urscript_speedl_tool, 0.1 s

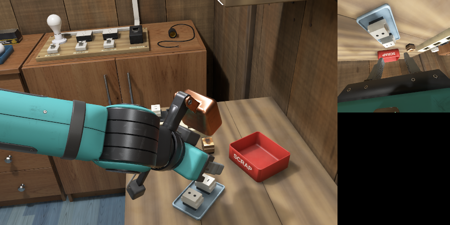R 42 414 455, 52 68 52, -70 0 71, 55. Camera 1290, -3 55 84, 100 6 0

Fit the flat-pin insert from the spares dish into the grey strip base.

speedl(in_tool([0.033, -0.026, -0.023, -0.20, -0.22, -0.17]), a=5)
rq_move(128)
